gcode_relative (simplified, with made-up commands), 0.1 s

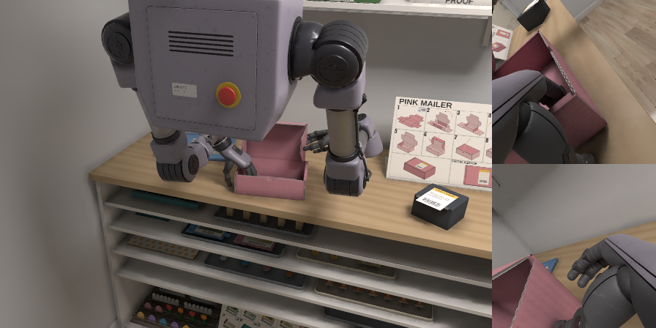R 562 -85 1007, -16 91 -37, 98 18 -1, 52, tips 14 14 125, 24 80 126, 5 80 125, -14 81 121, -35 82 109. L 430 117 878, 1 1 -100, -9 100 1, 47, tips 15 -16 124, 23 -78 126, 5 -78 126, -14 -78 122, -35 -79 109. Base. Camera -786 -328 1593, 85 29 -44, 33 -94 1

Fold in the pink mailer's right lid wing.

T1 G91 G1 X9.1 Y12.0 Z1.1 A0.0 B0.0 C0.0 S54.6
T1 M100 (thumb) 0.4 -1.5 -0.4
T2 G91 G1 X0.0 Y0.0 Z0.0 A0.0 B0.0 C0.0 S51.0
